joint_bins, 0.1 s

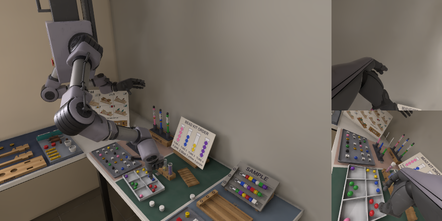R joints -46 58 112 84 -33 -64, 216 -397 850, 0 0 -100, 54 84 0, 17, tips 15 24 124, 22 68 125, 5 43 74, -11 40 66, -27 38 60. L joints -37 6 140 77 -29 -4, 344 108 1104, 40 -89 -22, -88 -30 -37, 96, tips 15 12 123, 26 -105 124, 5 -106 125, -16 -106 121, -40 -102 103. Torso joints 585. Base. Camera -98 -1221 1560, 39 82 -41, 90 -44 -3

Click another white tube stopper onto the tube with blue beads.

125 138 112 171 130 90 46 128 128 128 128 128 128 128 128 128 128 128 128 128 128 128 128 128 128 128 128 128 255 128 128 128 128 128 128 128 128 128 128 128 128 128 128 128 128 128 128 128
